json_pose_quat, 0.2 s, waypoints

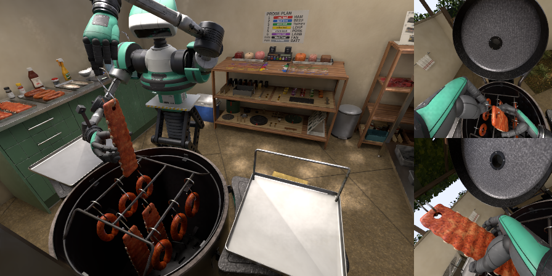R 571 133 1193, -21 98 5, 98 21 2, 84, tips 15 -2 124, 21 97 126, 4 97 125, -13 97 122, -28 95 107. L 569 139 1424, 11 -22 -97, -88 -48 1, 0, tips 12 -41 125, 18 -49 125, 6 -45 63, -10 -43 56, -22 -41 51. Base. Camera 994 600 1566, -77 -30 -56, -33 94 -6
{"right": {"position": [0.571, 0.133, 1.193], "rotation": [0.559, -0.427, -0.541, -0.461], "gripper": 0.084, "thumb": [0.015, -0.002, 0.124], "index": [0.021, 0.097, 0.126], "middle": [0.004, 0.097, 0.125], "ring": [-0.013, 0.097, 0.122], "little": [-0.028, 0.095, 0.107]}, "left": {"position": [0.569, 0.139, 1.424], "rotation": [0.068, 0.853, -0.507, 0.104], "gripper": 0.000, "thumb": [0.012, -0.041, 0.125], "index": [0.018, -0.049, 0.125], "middle": [0.006, -0.045, 0.063], "ring": [-0.010, -0.043, 0.056], "little": [-0.022, -0.041, 0.051]}, "base": [0.000, 0.000, 0.000]}

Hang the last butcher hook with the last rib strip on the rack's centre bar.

{"right": {"position": [0.574, 0.104, 1.192], "gripper": 0.082, "thumb": [0.015, -0.001, 0.124], "index": [0.021, 0.095, 0.126], "middle": [0.004, 0.095, 0.125], "ring": [-0.013, 0.095, 0.122], "little": [-0.028, 0.097, 0.106]}, "left": {"position": [0.568, 0.139, 1.426], "thumb": [0.017, -0.055, 0.120], "index": [0.019, -0.037, 0.120], "ring": [-0.010, -0.044, 0.055], "little": [-0.021, -0.041, 0.052]}}
